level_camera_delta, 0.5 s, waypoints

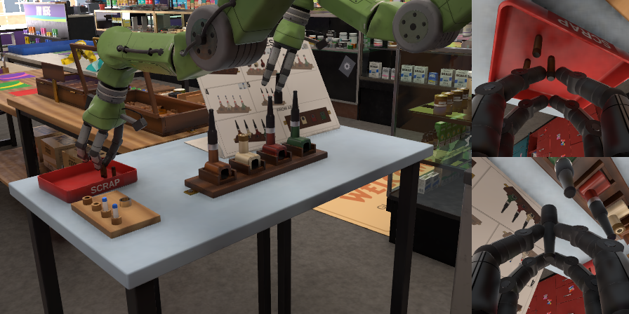R 81 217 1210, -34 94 3, -7 0 -100, 7, tips 18 -12 146, 18 11 146, -18 5 145, -18 -6 146. L -316 341 1040, -35 93 13, -34 0 -94, 9, tips 18 13 146, 18 -12 146, -18 -9 146, -18 7 146. Base. Camera 401, -1 32 95, 100 3 0

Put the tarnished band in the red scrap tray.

R501500500500500500493t500515493i499477488m500479488r500522488 L641381523500541499527t500514501i500486501m500484501r500519501 B500500500
